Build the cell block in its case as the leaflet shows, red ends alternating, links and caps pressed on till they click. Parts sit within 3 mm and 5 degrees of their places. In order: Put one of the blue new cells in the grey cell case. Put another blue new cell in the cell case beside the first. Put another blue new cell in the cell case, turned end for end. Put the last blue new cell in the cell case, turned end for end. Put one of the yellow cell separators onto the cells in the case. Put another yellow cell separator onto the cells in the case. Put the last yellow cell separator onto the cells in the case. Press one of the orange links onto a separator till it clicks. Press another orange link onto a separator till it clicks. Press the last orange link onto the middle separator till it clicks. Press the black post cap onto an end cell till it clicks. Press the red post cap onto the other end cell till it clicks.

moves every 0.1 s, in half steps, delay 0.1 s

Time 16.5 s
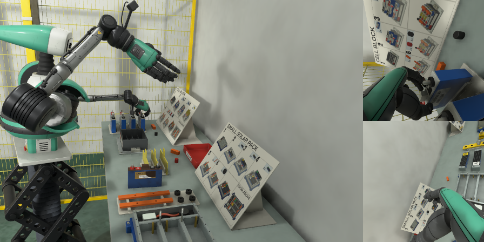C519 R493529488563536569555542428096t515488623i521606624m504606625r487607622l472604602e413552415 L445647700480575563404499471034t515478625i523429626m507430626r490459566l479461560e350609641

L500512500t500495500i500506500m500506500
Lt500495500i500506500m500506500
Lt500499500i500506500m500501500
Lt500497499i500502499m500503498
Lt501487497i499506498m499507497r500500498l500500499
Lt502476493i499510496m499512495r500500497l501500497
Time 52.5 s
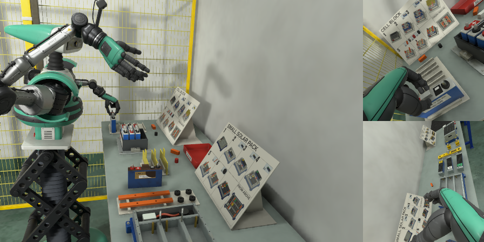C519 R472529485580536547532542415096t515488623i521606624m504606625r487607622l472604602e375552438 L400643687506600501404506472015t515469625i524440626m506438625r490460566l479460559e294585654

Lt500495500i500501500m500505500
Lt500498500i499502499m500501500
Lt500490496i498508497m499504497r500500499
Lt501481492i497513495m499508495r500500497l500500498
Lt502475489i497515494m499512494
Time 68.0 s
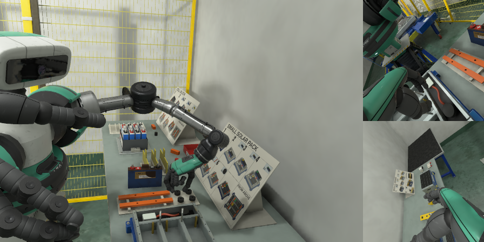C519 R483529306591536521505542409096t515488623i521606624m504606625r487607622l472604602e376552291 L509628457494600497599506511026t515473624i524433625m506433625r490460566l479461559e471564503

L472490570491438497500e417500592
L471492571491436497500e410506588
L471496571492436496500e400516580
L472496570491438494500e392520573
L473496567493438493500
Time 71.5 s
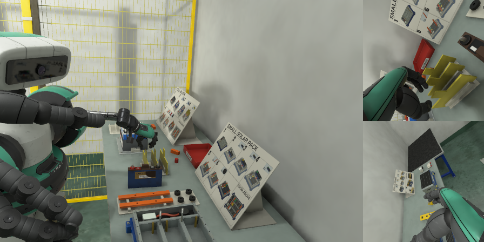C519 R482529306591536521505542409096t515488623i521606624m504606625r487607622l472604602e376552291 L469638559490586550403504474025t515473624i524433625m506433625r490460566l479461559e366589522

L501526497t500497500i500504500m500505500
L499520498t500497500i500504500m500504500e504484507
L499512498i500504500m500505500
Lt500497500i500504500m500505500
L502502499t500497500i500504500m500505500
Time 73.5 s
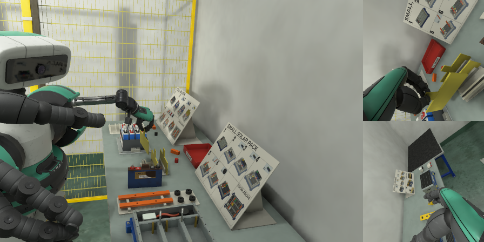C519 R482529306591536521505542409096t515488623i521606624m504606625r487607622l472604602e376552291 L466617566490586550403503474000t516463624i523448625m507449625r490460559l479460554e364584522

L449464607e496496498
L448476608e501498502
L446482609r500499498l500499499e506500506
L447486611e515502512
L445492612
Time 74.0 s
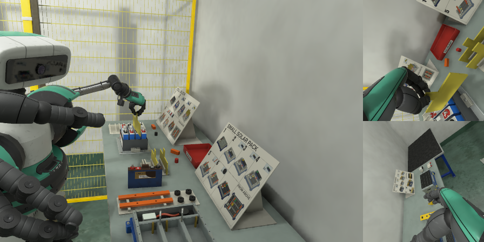C519 R482529306591536521505542409096t515488623i521606624m504606625r487607622l472604602e376552291 L452608594490587549403503475000t516463624i523448625m505449625r490459557l478459552e363583522

L447498611m500509495r499499499
L448506605
L455512594
L469522565
L482528534
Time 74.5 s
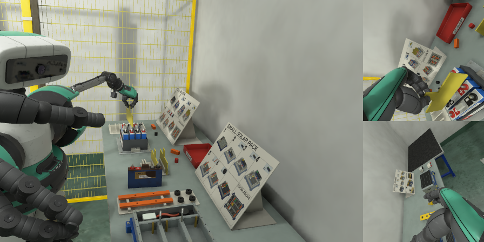C519 R482529306591536521505541409096t515488623i521606624m504606625r487607622l472604602e376552291 L438609622490587549403503475000t516463624i523448625m506449625r490457556l478458551e371582528

L493520512
hold
L500500500
hold
hold
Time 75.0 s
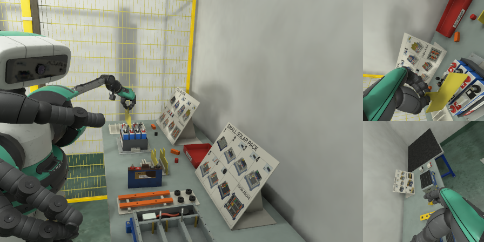C519 R482529306591536521505542409096t515488623i521606624m504606625r487607622l472604602e376552291 L436613626490586550403503475000t516463624i523448625m506449625r489457556l478458551e373583529

hold
hold
L501498497
L502498496
hold
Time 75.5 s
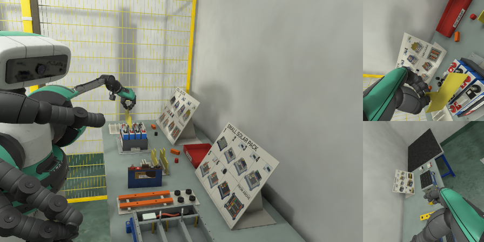C519 R482529306591536521505541409096t515488623i521606624m504606625r487607622l472604602e376552291 L436613626490586550403503475000t516463624i523448625m506449625r489457556l478458551e373583529

hold
hold
L498506504497508499500
L494514506494514502500
L496520505494512502500
L498520501
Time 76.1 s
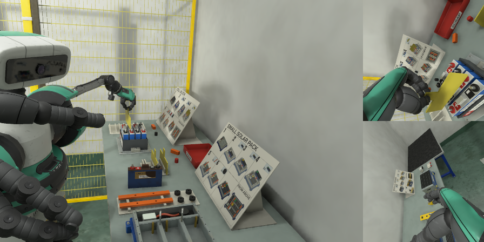C519 R482529306591536521505542409096t515488623i521606624m504606625r487607622l472604602e376552291 L436614627492587548402503480000t516463624i523448625m506449625r489457556l478458551e375583529

L498514501500502500500
L499504498500502500500
hold
hold
L500500500
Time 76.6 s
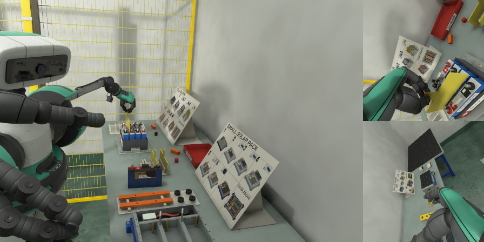C519 R482529306591536521505542409096t515488623i521606624m504606625r487607622l472604602e376552291 L436617627494588547401502483000t516463624i523448625m506449625r489457556l478458551e376584530

L500502500
L500506500498502501500
L500508500
L500510500
L500510500
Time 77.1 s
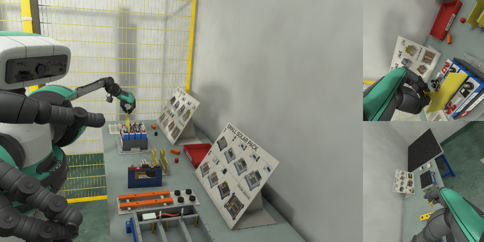C519 R482529306591536521505541409096t515488623i521606624m504606625r487607622l472604602e376552291 L436619627494588547401501484000t516463624i523448625m506449625r489457556l478458551e376584530

L500510500
L499510498
L499510498t500484494i499506498
hold
hold
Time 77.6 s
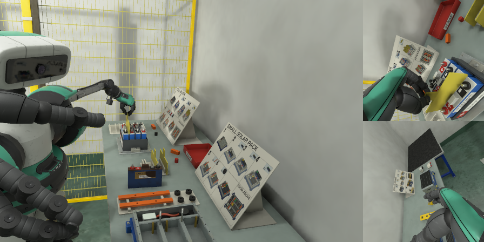C519 R482529306591536521505541409096t515488623i521606624m504606625r487607622l472604602e376552291 L436622627494588547401501484000t516463624i523448625m506449625r489457556l478458551e376585529

hold
L502512496504500499500
L504524492507500500500e488520489
L503530491507500500500
L503530493506500501500
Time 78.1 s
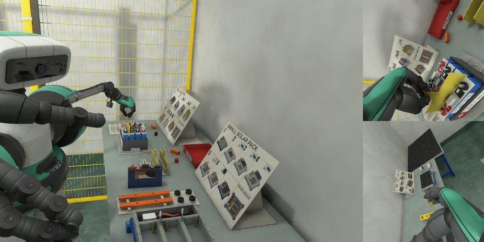C519 R482529306591536521505541409096t515488623i521606624m504606625r487607622l472604602e376552291 L436625626494587549401502484000t515463624i524448625m506449625r489457556l478458551e375587528

L501530497
L502530499
L500530500
L500530500
L499526498
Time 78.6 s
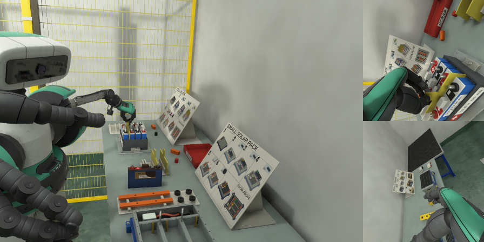C519 R482529306591536521505542409096t515488623i521606624m504606625r487607622l472604602e376553291 L436633626493586551401502484000t515463624i524448625m506449625r489457556l478458551e374590527

L500518500
L500510500
hold
hold
L500496500t500488496i498505498m500507497
L500494500t500496499i499502499m500502499
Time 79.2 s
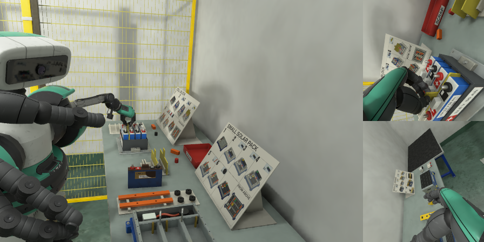C519 R482529306591536521505542409096t515488623i521606624m504606625r487607622l472604602e376553291 L436637626493586551401502484000t515463624i524448625m506449625r489457556l478458551e374592527

L500492500t500501500i500499500m500499500
L501486497t500501500
L507468488500498500500t500502500i501498500m500498500
L516454474t500502500i500497500m500498500
L540456444500498500500t500505500i500492500m500491500r500501502l500501501
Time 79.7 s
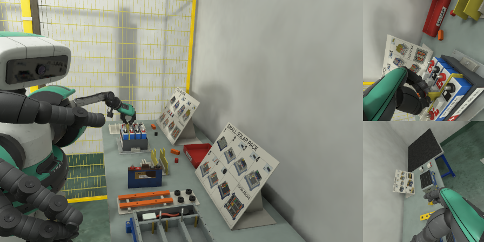C519 R482529306591536521505541409096t515488623i521606624m504606625r487607622l472604602e376553291 L437634625493586551401502483003t516465624i524446625m506448626r489457556l478458551e373590527

L560470414500498500500t500510500i500488500m500486499r500502506l500500503e469490482
L570482400499496498500t500508500m500488500r500501505l500501504
L571488399499496498500t500504500l501503504
L572496396499496498500r500500502l501502505e492496496
L570498397499496498500e503504501
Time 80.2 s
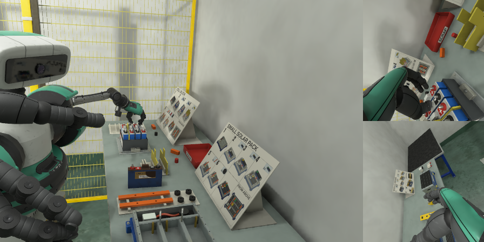C519 R482529306591536521505542409096t515488623i521606624m504606625r487607622l472604602e376552291 L451626604492586551402502480026t515474624i524434625m506433625r490459561l478460555e366587523

L571500399499496498500r500500502e512506507
L573502397499496498500r500500502l501500502e518502512
L572506396499496498500r500500502e530502519
L570510400499496498500r500500502e537500523
L560528414498496501500e540504524
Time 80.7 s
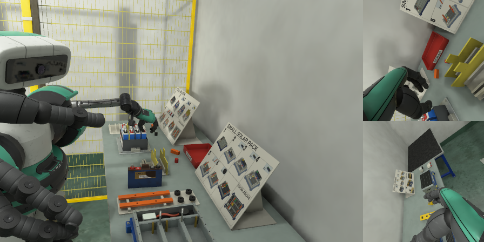C519 R482529306591536521505541409096t515488623i521606624m504606625r487607622l472604602e376552291 L470626576491585551403504476026t515474624i524433625m506433625r490459564l479461560e369587525

L549540430r500501501
L528548459
L509548484499500498500
L499530498
L498510501
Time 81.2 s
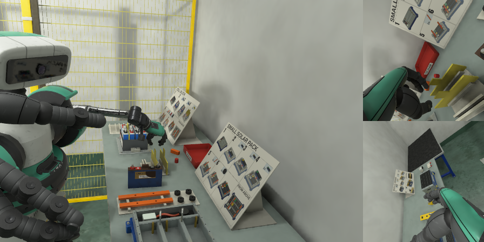C519 R483529306591536521505542409096t515488623i521606624m504606625r487607622l472604602e376553291 L480636561490586551403503474026t515474624i524433625m506433625r490460566l479461560e377587530

hold
L500500500
L500502500t500498501i500502501m500503500
L500510500t500496501i500504501m500505500
L500520500t499495500i500505500m500505500
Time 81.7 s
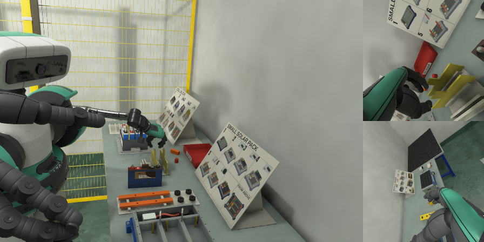C519 R482529306591536521505542409096t515488623i521606624m504606625r487607622l472604602e376553291 L480638562490586551403504474024t516473625i524434626m506434626r490460566l479461560e377588529

L502526499500498500500t499494500i500507500m500506500
L501526497t500494500i500507500m500505500
L502520499t500495500i500506500m500506500e503506501
L500512500t500494500i500507500m500506500e502508499
L500504500t500494500i500507500m500506500
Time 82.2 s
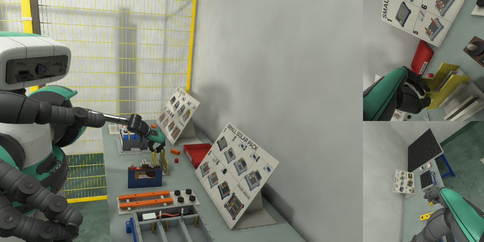C519 R482529306591536521505542409096t515488623i521606624m504606625r487607622l472604602e376553291 L480644561489586550404504473006t515465625i524444626m506443626r490460566l479461560e378588530

Lt500494499m500505499
Li499504498m500502498
Lt501488495i498507497m500504497r500499498l500500498
Lt502481492i497509496m499507496r500500497
Lt502480492i497510496m499508496r500500497l501500497
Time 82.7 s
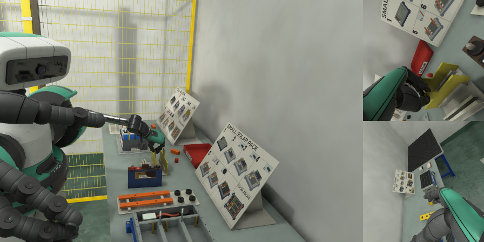C519 R482529306591536521505542409096t515488623i521606624m504606625r487607622l472604602e376553291 L480645561489586550404504473000t515462625i525447626m506447625r490460565l479461559e378588530

Li497511496r500500497
Lt502482493r500500497l501499497
L500494500r500500497
L500468500m500508496r500500497l500500498
L498436501r500499497l500500498
L495406503e495498496
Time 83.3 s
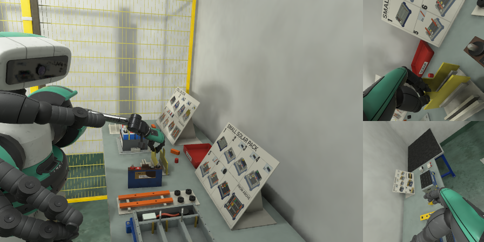C519 R482529306591536521505541409096t515488623i521606624m504606625r487607622l472604602e376553291 L480642561490586550404504474000t515461624i525448626m506447625r490460560l479460555e378588530

L493390512r500499498l500499498e493498497
L478394539e489496495
L464414568e484502491
L452436590t503481493r500499499l500499499e483504490
L445452600e484498491
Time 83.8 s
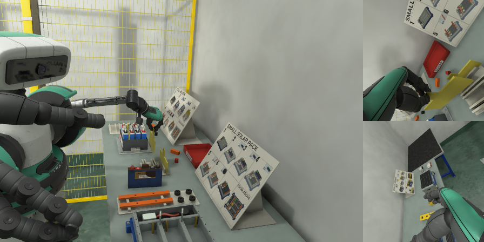C519 R482529306591536521505542409096t515488623i521606624m504606625r487607622l472604602e376553291 L476617569490586550404504474000t515461624i525448626m506447625r490459557l478459552e374588528

L441466605501500502500e488500493
L442474607e496500498
L442480607e500500500
L440488608e509498506
L441492610e517496510
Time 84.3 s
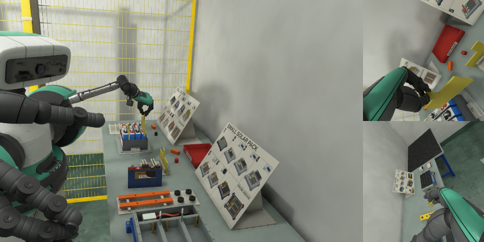C519 R482529306591536521505542409096t515488623i521606624m504606625r487607622l472604602e376553291 L461608597489586550403503474000t515461624i525448626m506447625r490458556l478459551e372587527

L442498607e523498513
L444504603
L449512592
L466522564
L482528534
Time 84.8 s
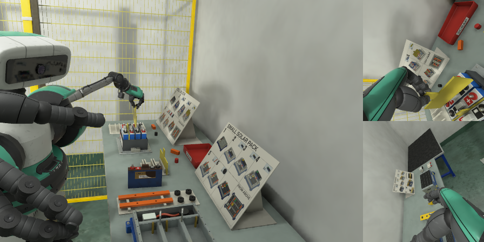C519 R482529306591536521505541409096t515488623i521606624m504606625r487607622l472604602e376553291 L446609624490586549403503474000t515461624i525448626m506447625r490458556l478459551e379586531

L493520512
hold
hold
L500498500
hold
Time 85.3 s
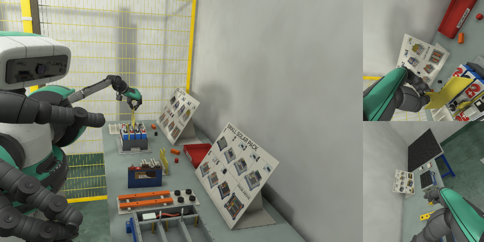C519 R482529306591536521505542409096t515488623i521606624m504606625r487607622l472604602e376553291 L444613629490586550403503474000t515461624i525448626m506447625r490458556l478459551e380586531

hold
L503508493507496496500
L504516488512492492500
L502520489510492493500
L501520494
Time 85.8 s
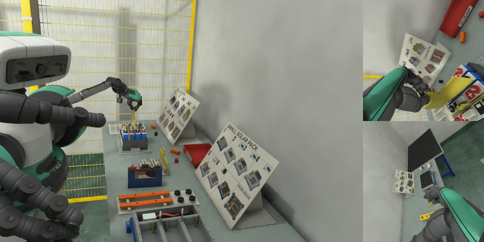C519 R482529306591536521505541409096t515488623i521606624m504606625r487607622l472604602e376553291 L444615628490584553404507471000t515461624i525448626m506447625r490458556l478459551e377588530

L502514499
hold
hold
L499498498501500497500t504481492i496511495r499499499
hold
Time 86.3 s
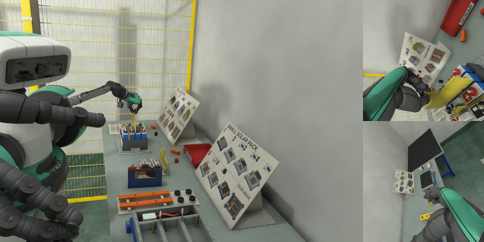C519 R482529306591536521505541409096t515488623i521606624m504606625r487607622l472604602e376553291 L444618627490583555405509470000t515461624i525448626m506447625r490458556l478459551e376589529

L499498498500500500500
hold
hold
L500504500503500501500
L498508501
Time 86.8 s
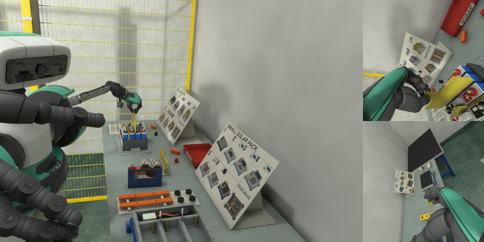C519 R482529306591536521505541409096t515488623i521606624m504606625r487607622l472604602e376553291 L444618627491583555405510470000t515461624i525448626m506447625r490457556l478459551e376589528

L498510501
L500510500
L500510500
L500510500
L499510498
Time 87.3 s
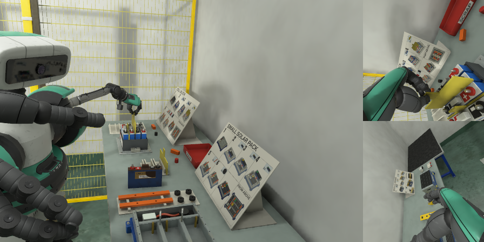C519 R482529306591536521505541409096t515488623i521606624m504606625r487607622l472604602e376553291 L444620627491582556405510470000t515461624i525448626m506447625r490457556l478459551e375590528

L501508497
L502504499
hold
L500500500
hold
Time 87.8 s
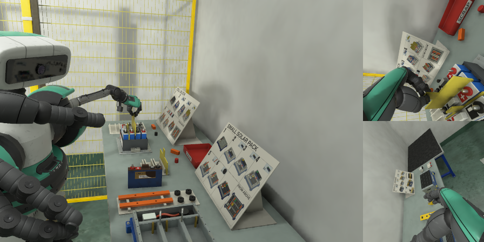C519 R482529306591536521505541409096t515488623i521606624m504606625r487607622l472604602e376553291 L444622627491582556405510470000t515461624i525448626m506447625r490457556l478459551e375591528

L500500500
L499510503497500499500
L497522507493500497500
L497528507493500497500
L498530504e507514500
L498530501497500499500
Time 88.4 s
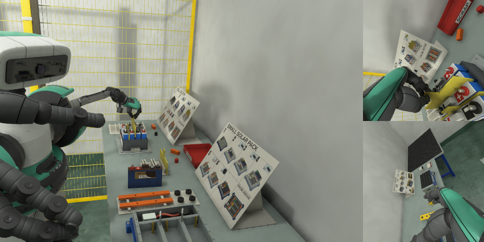C519 R482529306591536521505542409096t515488623i521606624m504606625r487607622l472604602e376553291 L444626628492584553405510470000t515461624i525448626m506447625r490457556l478459551e377591528

L497530499
L499530498
L500530500
L500526500
L500518500
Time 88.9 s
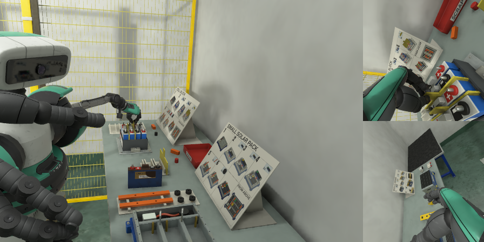C519 R482529306591536521505542409096t515488623i521606624m504606625r487607622l472604602e376553291 L443635628492585552405510470000t515461624i525448626m506447625r490457556l478459551e378594528

hold
hold
hold
Lt502490497i498505498m500504498
L500496500t499500500i500501500m500501500
L500492500t500501500i500499500m500499500
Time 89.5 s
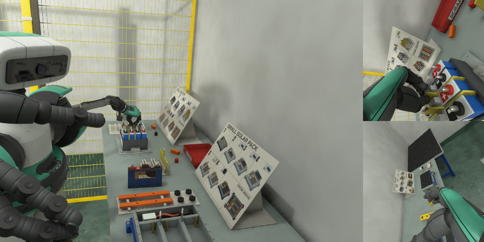C519 R482529306591536521505542409096t515488623i521606624m504606625r487607622l472604602e376553291 L443637628492585552405510470000t515461624i525448626m507447625r490457556l478459551e378594528

L502486496t500501500i500499500m500498500
L508470490t500501499i500498499m500498499
L518458476t500502500i500497500m500497500
L541462446501502502500t500508500i500489500m500492500r500501504l500501502e484496494
L560476418499502503500t500510500i500487500m500489500l501502505e481500489
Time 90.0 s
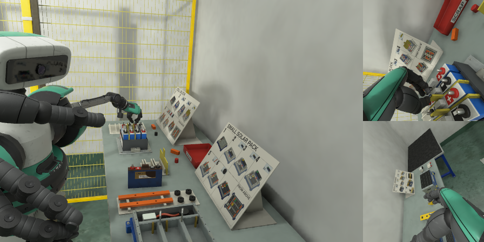C519 R482529306591536521505541409096t515488623i521606624m504606625r487607622l472604602e376553291 L445631626492585552405510470005t515464624i525446625m507444625r490457556l478459551e376593528

L571486406499502503500t500507500i499490500r500502507l500501504e486498493
L573492405498502504500r500501504e493498497
L574498402r500500503l500500502e503504501
L574500402498502501500r500500502e511502505
L573502405498504501500r500500502l501500502e516498509
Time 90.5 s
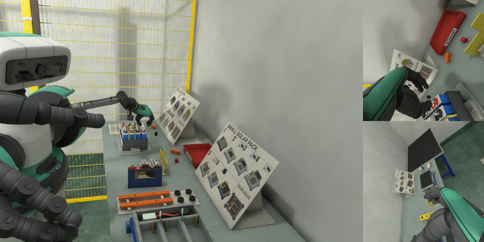C519 R482529306591536521504542409096t515488623i521606624m504606625r487607622l472604602e376553291 L463628602491585552405507471026t515473624i524433626m507433625r490459563l478460556e373593526

L573506405498504504500r500500502l501500502e525496515
L572510403r500500502e534496518
L572514403499502503500e538492520
L568522411498502501500l500501501e543490521
L560530421497502502500e546486522
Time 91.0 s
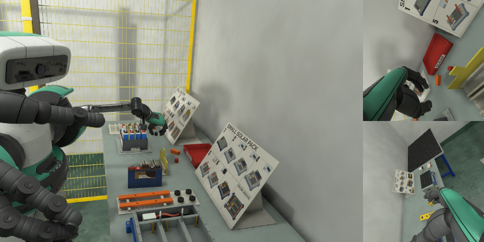C519 R482529306591536521505542409096t515488623i521606624m504606625r487607622l472604602e376553291 L482629577490585552404505473026t515473624i524433626m507433625r490459566l479460559e380592530

L541534446e536494514
L521536474
L504524492500502500500
L499510498
hold
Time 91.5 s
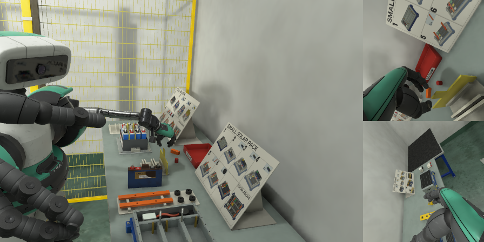C519 R482529306591536521505542409096t515488623i521606624m504606625r487607622l472604602e376553291 L491638565489585552404504474026t515473624i524433626m507433625r490459566l478461560e388590533

hold
L500510500t500497500i500504500m500502500
L500520500t500495500i500506500m500504500
L502526499t500495500i500506500m500504500
L502526499t500495500i500506500m500505500e508490504
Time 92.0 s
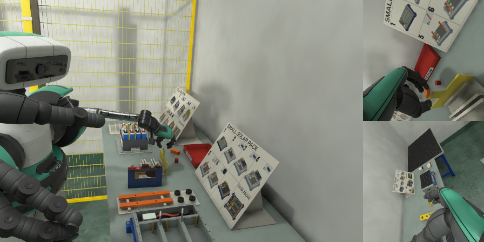C519 R482529306591536521505542409096t515488623i521606624m504606625r487607622l472604602e376553291 L491640565489585552403504474021t515471624i524436626m507435625r490459566l478461560e388590533

L500518500t500496500i500506500m500505500e506484506
L499512498t500496500i500507499m500505500e505486504
Lt500495500i500507499m500505500
Lt500495500i500506500m500505500
Lt500495500m500505500
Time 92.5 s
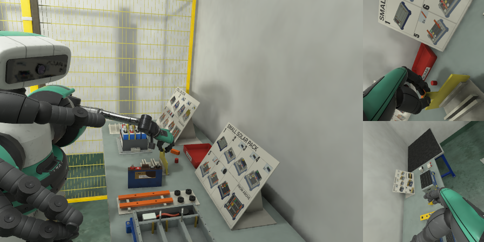C519 R482529306591536521505542409096t515488623i521606624m504606625r487607622l472604602e376552291 L491644564489585552403504474005t515464625i524446625m507442625r490459566l478461560e389587534

Lt500500499i499500499m500505500
Lt500495498i498505498m500501499
Lt501487496i498508497m499503498r500500498l501499498
Lt502480493i498510496m499505496r500500497
Lt502480493i497511496m499507497l501499497
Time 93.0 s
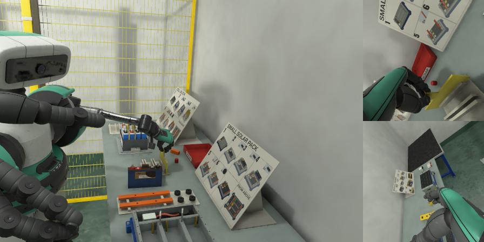C519 R482529306591536521505541409096t515488623i521606624m504606625r487607622l472604602e376552291 L491644564489585552403504474000t515463624i524448626m507447625r490459566l478461559e389587534

L500494500r500500497
L500468500i496512496r500500497l501500498
L498436501m500507496r500500497l500500498
L498406504i497512495r500500497l500500498e492498498
L492388513501498502500e496506498
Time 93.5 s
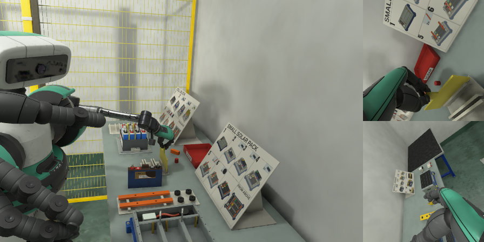C519 R482529306591536521505541409096t515488623i521606624m504606625r487607622l472604602e376552291 L491638565490585552403504475000t515461624i524448626m506447625r490460561l479460555e388587534

L477394537i497510496r500499497l500499498
L461412567
L447438589
L442452600m498508496r500499498l500499498e479510490
L438466605500500500500e484512491
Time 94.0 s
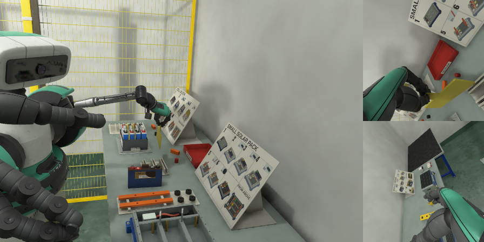C519 R482529306591536521505542409096t515488623i521606624m504606625r487607622l472604602e376553291 L484614577489585551403503474000t514461624i524449626m507446625r490459557l478459553e384588532

L438474605e489504495
L436482606e493500497
L436488606e503500501
L438492607e509498503
L439496606e517492508
